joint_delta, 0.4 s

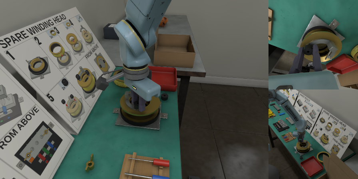R joints 28 35 -12 113 2 39 77, 432 -280 853, -1 0 -100, 71 -71 -1, 24. Torso joints 473. Camera 370 122 1171, 13 -82 -56, -99 -16 -1

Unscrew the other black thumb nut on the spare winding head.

R603491652507350489130476 T499
